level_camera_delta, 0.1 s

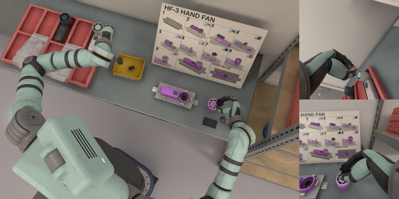R 268 1160 343, -55 69 47, 65 1 76, 30, tips 13 16 105, 17 59 105, 3 59 105. L -201 1102 627, -23 88 41, -23 36 -90, 10, tips 13 -28 104, 17 -50 105, 3 -51 105. Base. Camera 1263, -2 95 30, 100 2 0

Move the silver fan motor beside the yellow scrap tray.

R500500500500500500485t501513498i499491498m501496499 L513502476503513510490t501487496i500508497m500505498 B500500500
